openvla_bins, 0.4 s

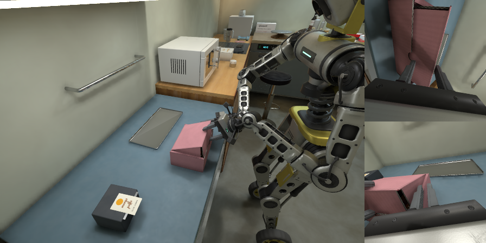R 108 14 926, -97 16 20, 7 -58 81, 12. L 123 56 816, -69 31 66, -57 -79 -23, 49. Base. Camera 651, -2 -81 -58

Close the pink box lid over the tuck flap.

128 128 128 128 128 128 28 136 149 139 128 128 128 113 128 128 128
